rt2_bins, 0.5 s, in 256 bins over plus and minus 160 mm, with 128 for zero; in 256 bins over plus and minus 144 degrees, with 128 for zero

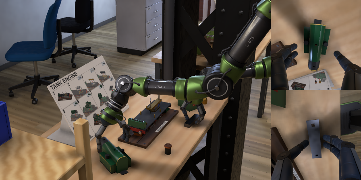R 450 -78 870, -1 0 -100, -99 10 1, 38, tips 0 -28 145, 12 27 146, -12 27 146. L 614 364 947, 0 0 -100, 49 87 0, 99, tips 0 59 146, 12 -57 147, -12 -58 147. Base. Camera -82 1416 1756, 44 -79 -42, -88 -48 -2

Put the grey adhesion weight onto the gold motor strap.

0 128 128 128 128 128 128 180 128 128 128 128 128 128 128 128 128 128 127 126 128 128 128 54 128 128 128 128 128 128 128 128 128 128 128 128
